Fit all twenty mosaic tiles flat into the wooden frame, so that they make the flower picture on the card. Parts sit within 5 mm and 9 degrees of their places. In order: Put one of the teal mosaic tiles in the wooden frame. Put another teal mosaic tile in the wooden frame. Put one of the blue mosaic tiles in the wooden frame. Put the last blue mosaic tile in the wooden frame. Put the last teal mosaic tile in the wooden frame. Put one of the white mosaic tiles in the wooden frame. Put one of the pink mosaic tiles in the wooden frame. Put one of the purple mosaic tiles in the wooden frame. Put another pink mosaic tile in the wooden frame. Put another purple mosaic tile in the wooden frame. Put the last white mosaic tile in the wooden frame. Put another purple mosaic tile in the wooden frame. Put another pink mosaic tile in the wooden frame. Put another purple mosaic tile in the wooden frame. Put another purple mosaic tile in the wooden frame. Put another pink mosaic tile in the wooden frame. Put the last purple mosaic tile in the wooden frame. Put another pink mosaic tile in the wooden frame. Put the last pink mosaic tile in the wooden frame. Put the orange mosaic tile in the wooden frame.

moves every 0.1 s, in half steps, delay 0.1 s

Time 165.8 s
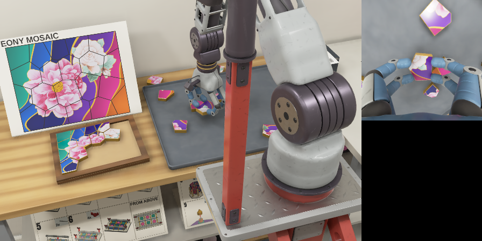C539 R514714527500600500430500571036t518474630i518525631m482526630r482475631e530564495

R412500488501516502500
R413500490501516502500
R413500490500518500500
R412500488500518500500
R413498490501518502500
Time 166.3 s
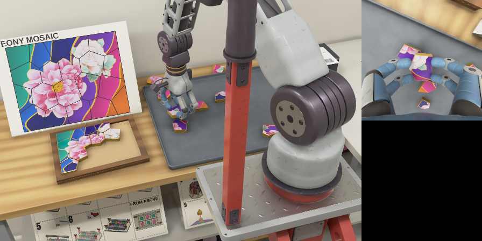C539 R492715525500600500442500581035t518474630i518525631m482526630r482475631e517567490

R413500490499518503500
R413502490498518501500
R412504488500518500500
R412504488501518502500
R415504489501518502500
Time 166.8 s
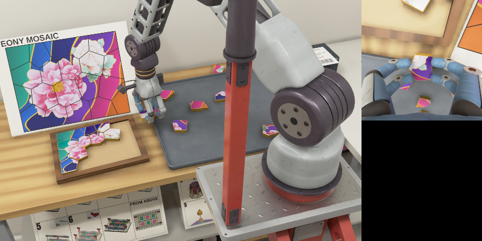C539 R469715522500600500456500590035t518474630i518525631m482526630r482475631e505572485

R420506491500516500500
R431506491500514500500
R445506493501512502500
R465502495501508502500
R481502497
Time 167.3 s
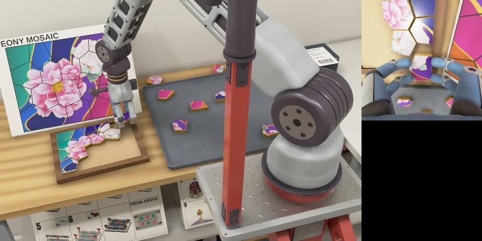C539 R450716519500600500469500595035t518474630i518525631m482526630r482475631e495578482

hold
hold
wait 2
R500502500
R500504500502500499500
R500508500
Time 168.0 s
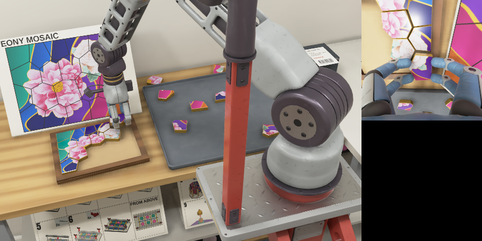C539 R448717519500600500470500595035t518474630i518525631m482526630r482475631e494579482

R502508499
R500510500
R500510500
R499508498
R498506496
